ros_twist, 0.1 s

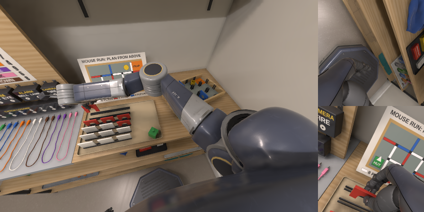R 589 169 998, 6 20 -98, 96 -27 1, 4, tips 15 37 124, 24 55 126, 7 56 126, -10 40 64, -22 39 58. L 98 252 686, 6 -99 -14, -40 -15 90, 96, tips 15 12 123, 21 -106 124, 4 -106 125, -13 -107 122, -28 -104 102. Base. Head -25 52. Camera 100 -29 1466, 55 -26 -79, -42 -91 0

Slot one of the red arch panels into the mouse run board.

right_twist: {linear: {x: -0.027, y: -0.269, z: -0.002}, angular: {x: 0.00, y: -0.01, z: -0.54}}
right_gripper: {position: 0.000}
right_thumb: {thumb_x: 0.000, thumb_y: 0.000, thumb_z: 0.000}
right_index: {index_x: 0.000, index_y: 0.000, index_z: 0.000}
right_middle: {middle_x: 0.000, middle_y: 0.000, middle_z: 0.000}
right_ring: {ring_x: 0.000, ring_y: 0.000, ring_z: 0.000}
right_little: {little_x: 0.000, little_y: 0.000, little_z: 0.000}
left_twist: {linear: {x: 0.000, y: 0.000, z: 0.000}, angular: {x: 0.00, y: 0.00, z: 0.00}}
left_gripper: {position: 0.096}
left_thumb: {thumb_x: 0.000, thumb_y: 0.000, thumb_z: 0.000}
left_index: {index_x: 0.000, index_y: 0.000, index_z: 0.000}
left_middle: {middle_x: 0.000, middle_y: 0.000, middle_z: 0.000}
left_ring: {ring_x: 0.000, ring_y: 0.000, ring_z: 0.000}
left_little: {little_x: 0.000, little_y: 0.000, little_z: 0.000}
cmd_vel: {linear: {x: 0.000, y: 0.000}, angular: {z: 0.00}}
head: {pan: 0.00, tilt: 0.00}
